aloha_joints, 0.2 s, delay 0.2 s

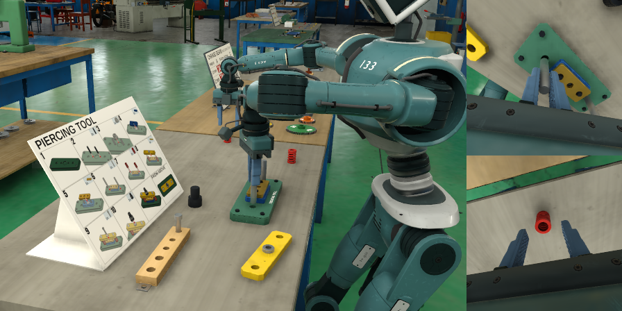R joints 80 79 -90 75 -89 80 -79, 422 -570 74, -1 0 -100, -97 26 1, 53. L joints 97 20 -105 110 93 -76 104, 367 27 100, -2 0 -100, 26 -97 -1, 15. Torso joints 433. Base. Camera 457 1170 574, -3 -94 -34, -100 2 3
[1.699, 0.349, -1.837, 1.925, 1.629, -1.325, 1.812, 0.14, 1.391, 1.371, -1.565, 1.301, -1.559, 1.403, -1.380, 0.48, 0.433, 0.000, 0.000, 0.000]

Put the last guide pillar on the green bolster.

[1.683, 0.343, -1.848, 1.921, 1.605, -1.311, 1.819, 0.00, 1.391, 1.372, -1.565, 1.302, -1.559, 1.403, -1.379, 0.48, 0.433, 0.000, 0.000, 0.000]
